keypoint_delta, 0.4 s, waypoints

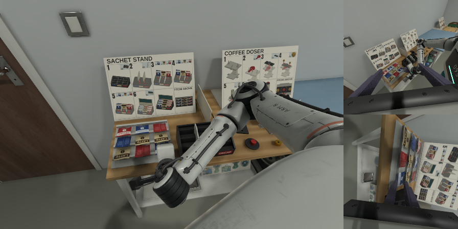R -30 510 319, -11 66 74, -10 -75 66, 23. L -211 108 94, 47 53 70, 85 -7 -52, 128. Base. Camera 570, 0 70 72, 100 0 0

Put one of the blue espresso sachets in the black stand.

R497525510500501498499502498 L500500500 B500500500
